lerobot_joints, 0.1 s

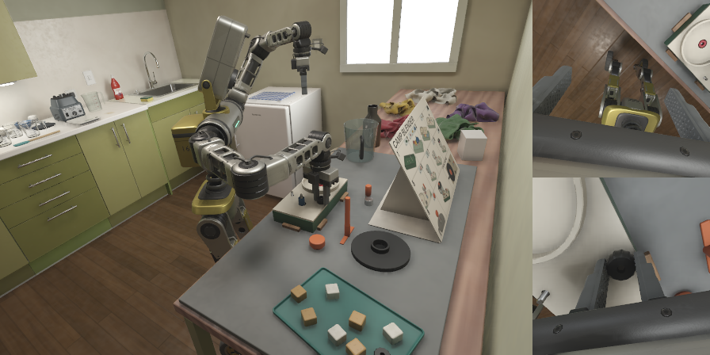R joints 91 55 -92 111 -90 89 8, 414 -230 1022, 0 0 -100, 74 -67 0, 31. L joints 151 30 -118 90 -40 99 -129, 376 146 1311, 0 0 -100, 0 -100 0, 110. Torso joints 478. Base. Camera 383 -1108 1589, -15 87 -47, 99 10 -12
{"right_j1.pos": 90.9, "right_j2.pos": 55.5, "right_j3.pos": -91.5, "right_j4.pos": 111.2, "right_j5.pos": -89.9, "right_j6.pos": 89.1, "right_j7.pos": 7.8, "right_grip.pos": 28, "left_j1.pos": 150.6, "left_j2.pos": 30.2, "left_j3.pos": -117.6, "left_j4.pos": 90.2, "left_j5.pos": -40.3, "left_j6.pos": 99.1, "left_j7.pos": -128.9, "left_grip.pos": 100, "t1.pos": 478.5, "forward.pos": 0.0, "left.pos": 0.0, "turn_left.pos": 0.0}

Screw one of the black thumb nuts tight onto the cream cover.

{"right_j1.pos": 90.9, "right_j2.pos": 55.4, "right_j3.pos": -91.4, "right_j4.pos": 110.9, "right_j5.pos": -89.8, "right_j6.pos": 89.3, "right_j7.pos": 37.1, "right_grip.pos": 0, "left_j1.pos": 150.5, "left_j2.pos": 30.1, "left_j3.pos": -117.5, "left_j4.pos": 90.0, "left_j5.pos": -40.3, "left_j6.pos": 99.2, "left_j7.pos": -129.0, "left_grip.pos": 100, "t1.pos": 477.8, "forward.pos": 0.0, "left.pos": 0.0, "turn_left.pos": 0.0}
